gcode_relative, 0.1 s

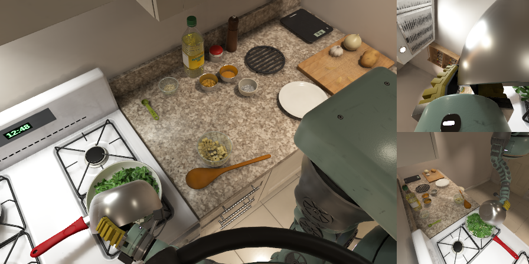R 527 341 231, 88 42 20, 40 -45 -80, 3. Camera 225 259 935, 46 -30 -84, -58 -81 -2

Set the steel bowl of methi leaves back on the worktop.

G91 G1 X4.5 Y-1.5 Z0.9 A0.1 B0.2 C0.0 S0.1
